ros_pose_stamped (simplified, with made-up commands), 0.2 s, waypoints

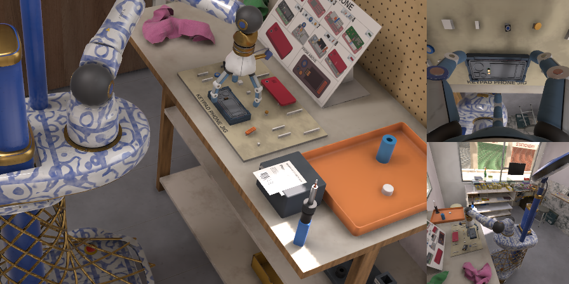R 476 -6 65, -3 0 -100, -37 -93 1, 120, tips 0 -68 147, 59 34 147, -59 34 147. Base. Camera -265 -1440 1351, 32 66 -68, 93 -35 10
pose: {position: {x: 0.4764, y: -0.0065, z: 0.0651}, orientation: {x: 0.982, y: -0.187, z: -0.013, w: 0.002}}
gripper: {position: 0.1205}
thumb: {thumb_x: 0.0000, thumb_y: -0.0678, thumb_z: 0.1468}
index: {index_x: 0.0594, index_y: 0.0344, index_z: 0.1470}
middle: {middle_x: -0.0590, middle_y: 0.0343, middle_z: 0.1468}
base: {forward: 0.0000, left: 0.0000, turn_left: 0.000}

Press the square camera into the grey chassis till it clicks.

pose: {position: {x: 0.4829, y: -0.0066, z: 0.0648}, orientation: {x: 0.988, y: -0.157, z: -0.009, w: 0.000}}
gripper: {position: 0.1046}
thumb: {thumb_x: 0.0000, thumb_y: -0.0642, thumb_z: 0.1468}
index: {index_x: 0.0504, index_y: 0.0294, index_z: 0.1470}
middle: {middle_x: -0.0490, middle_y: 0.0282, middle_z: 0.1468}
base: {forward: -0.0001, left: 0.0001, turn_left: 0.000}
